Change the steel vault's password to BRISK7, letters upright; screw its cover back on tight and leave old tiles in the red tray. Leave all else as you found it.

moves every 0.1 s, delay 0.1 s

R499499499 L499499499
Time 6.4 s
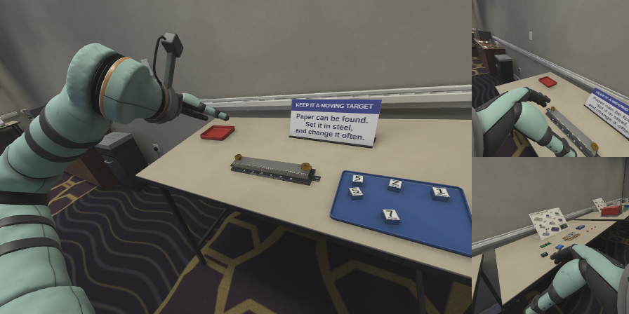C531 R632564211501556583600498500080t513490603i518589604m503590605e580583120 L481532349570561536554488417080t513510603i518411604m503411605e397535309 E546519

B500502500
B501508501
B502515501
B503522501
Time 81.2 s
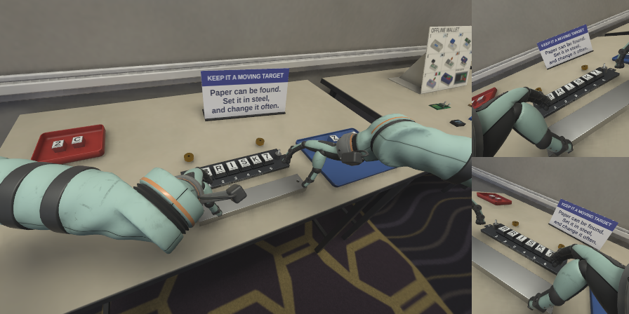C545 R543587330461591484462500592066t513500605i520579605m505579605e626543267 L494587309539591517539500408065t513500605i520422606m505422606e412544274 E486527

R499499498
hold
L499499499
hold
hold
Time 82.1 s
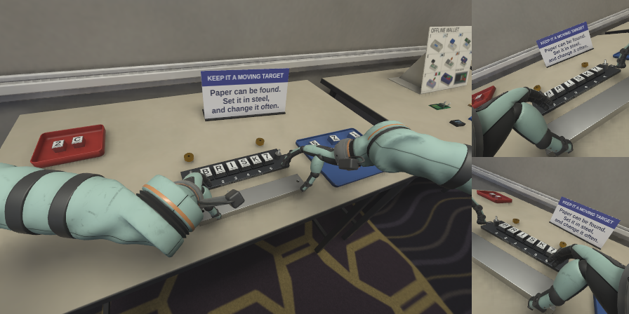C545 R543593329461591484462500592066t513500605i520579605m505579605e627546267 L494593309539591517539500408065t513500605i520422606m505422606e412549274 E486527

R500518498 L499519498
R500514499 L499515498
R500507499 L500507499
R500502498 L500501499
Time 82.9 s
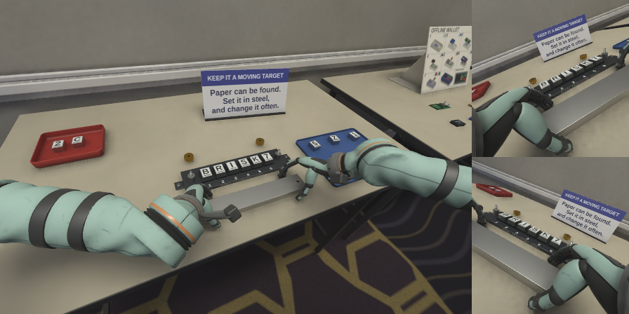C545 R544600329461591484462500592062t513502605i520576605m505576605e627550268 L494600309539591516538500407061t513498605i520424606m505424606e412554274 E486527

Rt500504500i500495500m500495500 Lt500495500i500504500m500505500
Rt500504500i500495500m500495500 Lt500495500i500504500m500505500
Rt500504500i500495500m500495500 Li500504500m500505500
Rt500504500i500495500m500495500 Lt500496500i500504500m500505500
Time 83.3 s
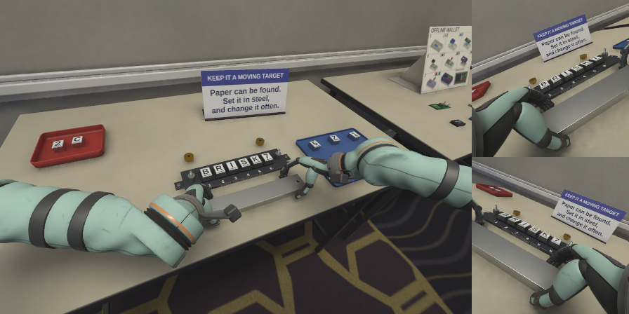C545 R544600329461591484462500592051t513506605i520570605m505570605e627550268 L494600309539591516538500407050t513492605i520428605m505430606e412554274 E486527

Rt500504500i500495500m500495500 Lt500496500i500504500m500505500
Rt500504500i500495500m500495500 Lt500496500i500505500m500505500
Rt500504500i500501500m500501500 Lt500501500i500505500m500506500
Rt500499500i500499500m501500500 Li500505500m500501500
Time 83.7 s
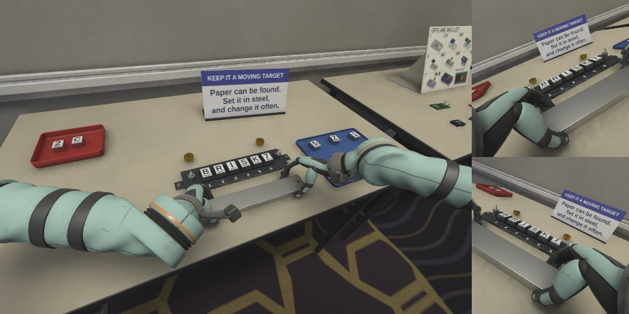C545 R544600329461591484462500592044t513510605i520566605m505566605e627550268 L494600309539591516538500407044t513490605i520434606m505434606e412554274 E486527

Rt500507499i500496499m500497499 Li500505500
Rt501514498i499492499m500492498 Lt500498500i500501500m500502499
Rt501520497i499490499m500490498 Lt500490499i500503499m500506498
Rt501518497 Lt501482498i499506499m500509498
Rt501520497i499489499m500490498 Lt501479497i499509498m500510497
R500496499 L499497499
R500488499 L499488499t501479496i499510498m500511497
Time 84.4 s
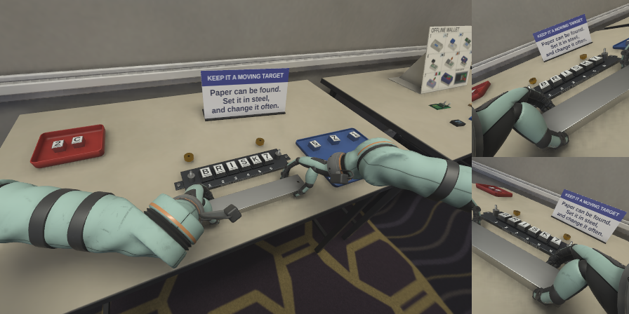C545 R544600329461591484462500592041t513512605i520565606m506565605e627550267 L494600309539591516538500407041t513490604i520436605m505436605e412554274 E486527

R500477500 L499477499
R499469502 L497469502
R497466507 L495466506
R493474518 L490473516
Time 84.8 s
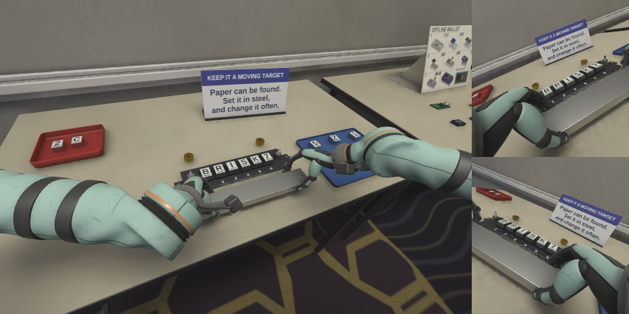C545 R543589331461591484462500592041t513512605i520565606m506565605e626545268 L493589311539591516538500407040t513489604i520436605m505436605e411546274 E486527

R489483528 L485484527499500499500
R486491534500500499500 L483492532
R485496535 L482496533
R486500532500501499500 L483501530
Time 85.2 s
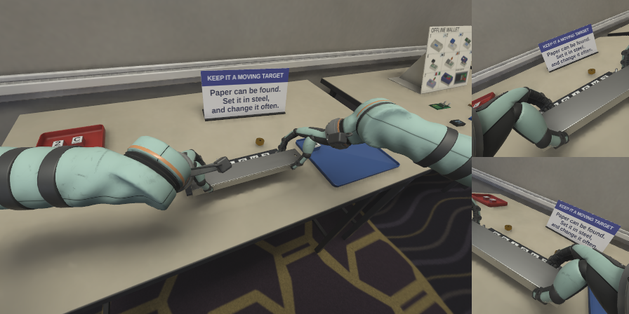C545 R537585344461591483461501592041t514512605i520565606m506565605e618554280 L487585324540591515538498407040t514490604i520436605m506436605e408546271 E486527

R489504527 L484504526
R494510516 L489510515
R500513506 L495514504
R502508501 L497509499
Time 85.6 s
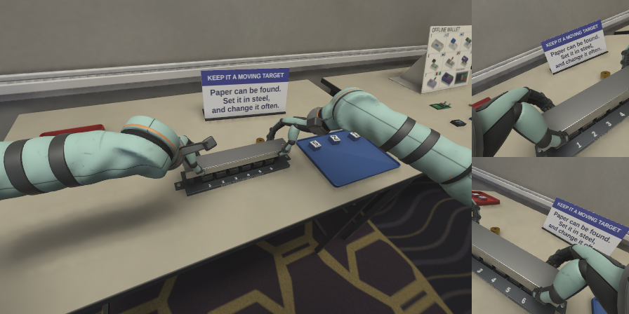C545 R534589352462591482461502592041t514512605i520565606m506565605e612559285 L484589331540590515538498407040t514489604i520436605m506436605e407551271 E486527

R502502499
hold
L497498498
hold
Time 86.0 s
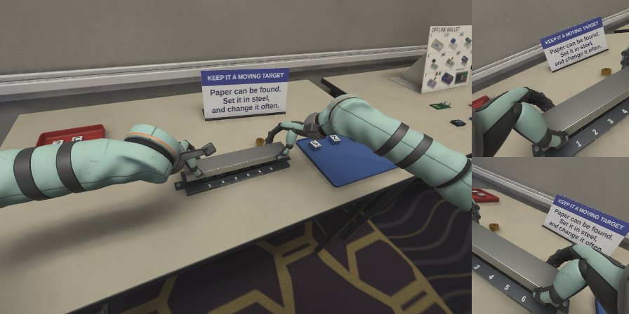C545 R534591352462591483462501592041t514512605i520565606m506565605e612560285 L484591332540590515538499407040t514489604i520436605m506436605e407551271 E486527

hold
R501498500 L497499498t499480497
R500500500501500500500 L498502499501500499500
R500502500502499500500 L498503500
R500503499 L498504499501499500500
R500503499 L498504498
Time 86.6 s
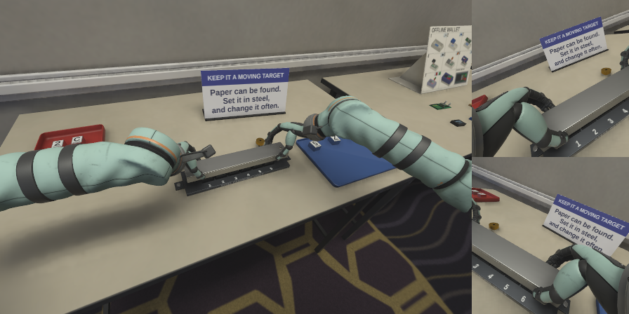C545 R534592353462591484461500592041t514512605i520565606m506565605e612561285 L484592332541590516538499407040t513490605i520436605m506436605e407553271 E486527

R500503499 L498503498501500500500
R500503499t499519496i499489498 L498503499
R500503499 L498504499
R500503499 L498504498
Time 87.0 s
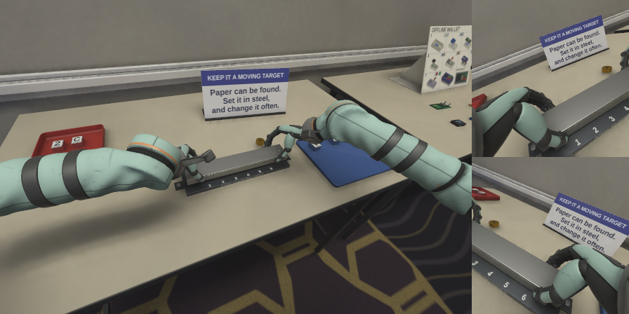C545 R534595353462591484461500592041t513512605i520565606m506565605e612562285 L484595332541590517538500407040t513490605i520437605m506437605e407555271 E486527

R500503499 L498504498e500502500
R501502499 L498503498e500501500
R501500498 L498501498
hold
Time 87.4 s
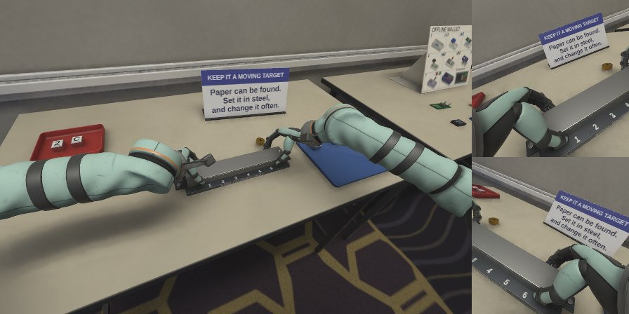C545 R534597353461591484461499592041t513512605i520565606m506565605e612563285 L484597332541590517538500407040t513490605i520437605m506437605e407555270 E486527

hold
hold
R499497499 L499497499
hold
hold
